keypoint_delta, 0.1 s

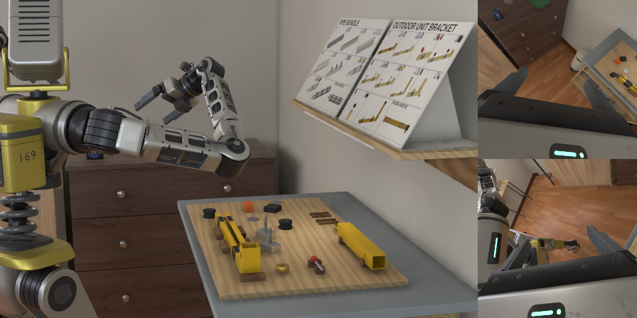R -239 280 1907, -78 57 26, 56 43 71, 110. L -598 211 2126, 46 67 59, 75 6 -66, 110. Base. Camera 1431, 0 21 98, 100 1 0

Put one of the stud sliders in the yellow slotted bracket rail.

R499500499500499501500499501 L499500499501499501501499501 B553500500
